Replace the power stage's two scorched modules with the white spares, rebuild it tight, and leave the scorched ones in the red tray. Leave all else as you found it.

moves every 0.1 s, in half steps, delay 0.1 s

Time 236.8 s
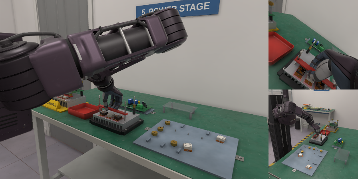C514 R476562419487599509555500584009t513528604i518549605m503550605r489549603l477546592e519491359

R498488499
R498486499
R498486499
R498486499
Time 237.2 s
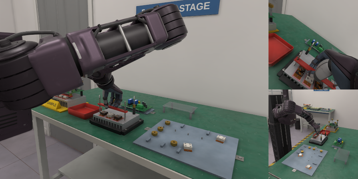C514 R476560419487599509555500584009t513528604i517549605m503550605r489549602l477546592e518489358

R498486499
R498486499
R498486499
R498488499
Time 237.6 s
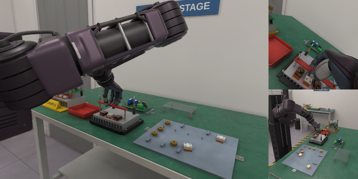C514 R476558419487599509555500584009t513528604i517549605m503550605r489549602l477546592e518488357

hold
hold
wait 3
R497496501498496499500
R497492501499492497500t500518493m501496499r501495498
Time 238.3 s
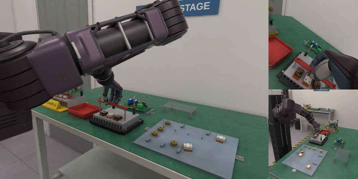C514 R476557419487599509555500584009t513528604i517549605m503550605r489549602l477546592e518487357

R497490501499490497500
R497488501499490497500
R497486501
R497482501
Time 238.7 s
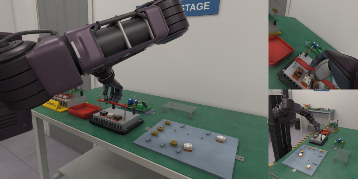C514 R476555419488599507550500586009t513528604i517550605m504550605r490548602l477546592e518486356

R498482499
R497480501i500490496r500496498
R497480501
R497480501e495482492
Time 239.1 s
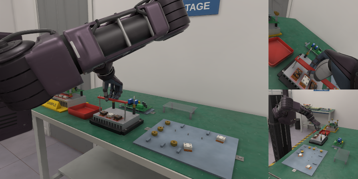C514 R476552419488599507549500587009t513528604i517550605m504550605r490548602l477546592e518484354

R498482499
R498482499
R498480499
R497480501
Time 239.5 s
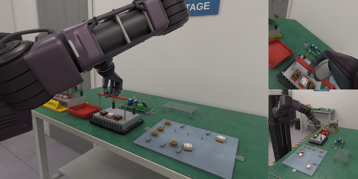C514 R476548419488599507549500587009t513528604i517550605m504549605r489548602l477546592e517481353

hold
hold
hold
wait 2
R510494487
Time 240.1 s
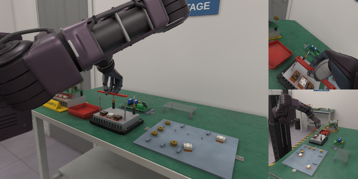C514 R476546419488599507549500587009t513528604i517550605m504549605r489548602l477546592e517480352

R527488474
R545482459t499517494r500497499
R555480451e531502416
R564488443502498501500e533512401
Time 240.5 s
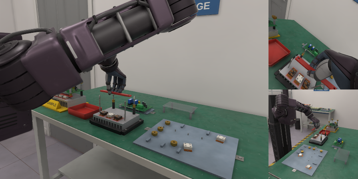C514 R480544415488599507549500587009t513528604i517550605m504549605r489548602l477546592e521480345

R570498437e533526389
R576508431e531544384
R578516430501500498500e525554380
R575530433503500499500e518572387
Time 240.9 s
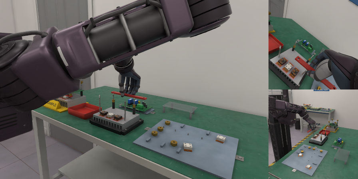C514 R494543403487599508548499588009t513528604i517550605m504549605r489548602l477546592e527485324

R572546438e511584395
R563566444502500501500e503588409
R554580453e496578424
R542584460e492564442
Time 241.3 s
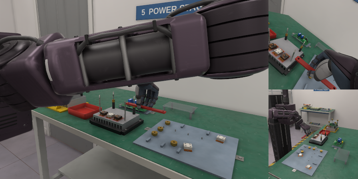C514 R509552390487599510548498588009t513528604i517550605m504549605r489548602l477546592e530500303

R535580468501500498500e491554455
R526570476e492536470
R518562485
R509548493
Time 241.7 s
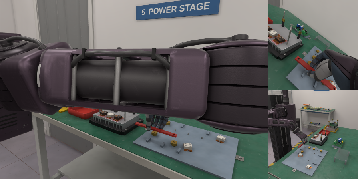C514 R517568383487599511547497588009t513528604i517550605m504549605r489548602l477546592e528511294

R501538498500500500500t499513495i500493497r501498499
R499522502t499504499i500498500m500499500r500499500
R499510502t500499500i500501500m500501500r500501500l500501500
Rt500497500i500503500m500503500r500503500l500504500
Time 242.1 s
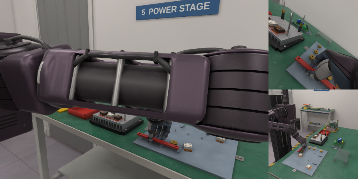C514 R518575382487599511547497588009t513528604i517550605m504549605r489548602l477546592e528513294

Rt500495500i500505500m500505500r500505500l500506500
Rt500492500i500509500m500509500r500510500l500513500
Rt500494500i500506500r500509500l500508500
R497500501l500508500
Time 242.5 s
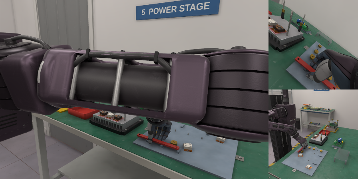C514 R518576382487599511548497588021t513522605i517556605m504555606r489554602l477553592e528513295

Rt499499500
R497490501m499500500
R497474501
R497470501
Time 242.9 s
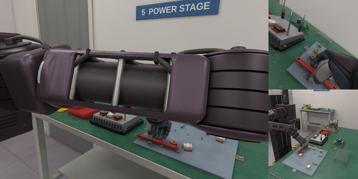C514 R518576382487599511548497588028t513518604i517559605m504560606r489560602l477561592e528513294

R500482500
R500494500r501500500
hold
hold
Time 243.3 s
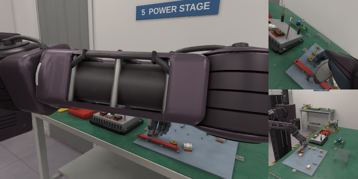C514 R518572382487599511547497588028t512518605i517559605m503560606r489560602l477561592e528512293

hold
Rt500497501i500505501m500497498r500499500
Rt500489502i498514502m501486488r500489494l501495499
Rt500479500i496523500m501480475r501476479l503481491
Rt501476498i496523497m502482464r502475462l505472475
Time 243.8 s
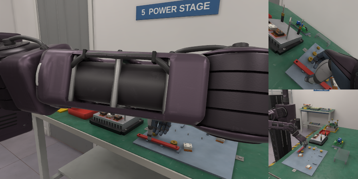C514 R518572382487599511548497588036t512511606i516570607m504549597r490552598l478558591e528512293

Rt500482497r501487466l504479463
Rm501498484r501497479l501492470
Rl500499486
hold
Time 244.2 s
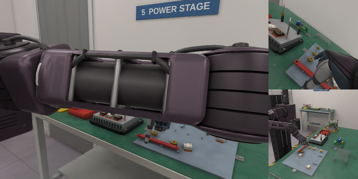C514 R518572382487599511548497588060t512490603i513588604m505536564r492533560l482532553e528512293

Rm500500499r500501497l500501498
Rr500501497
Rl500501498
Rt500501500i499499500
R491490507t500512501i499483501
R479476516t501514501
